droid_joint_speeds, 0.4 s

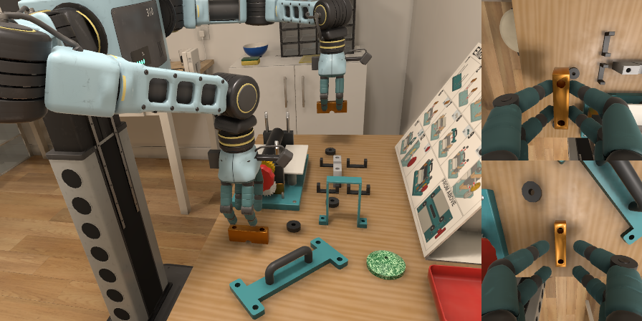R joints 102 63 -122 124 -97 70 -29, 382 -237 869, 0 0 -100, 0 -100 0, 28, tips 19 -22 131, 19 22 131, -19 22 131, -19 -22 131. L joints 83 37 -86 88 -96 89 -39, 524 163 931, 1 0 -100, 1 -100 0, 11, tips 18 13 130, 19 -14 130, -19 -14 130, -19 13 130. Torso joints 693. Base. Camera 546 -757 1257, -26 85 -46, 96 24 -10

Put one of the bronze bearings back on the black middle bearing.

[0.00, 0.00, 0.00, 0.00, 0.00, 0.00, 0.00, 0.75, 0.000, 0.000, 0.000, 0.000, 0.000, 0.000, 0.000, 0.000, 0.000, 0.000, 0.000, 0.000, 0.11, -0.02, 0.12, 0.70, 0.17, 0.21, 0.70, 1.00, 0.000, 0.003, 0.001, 0.000, 0.000, 0.000, 0.000, 0.000, 0.000, 0.000, 0.003, 0.003, 0.000, 0.000, 0.000, 0.000]
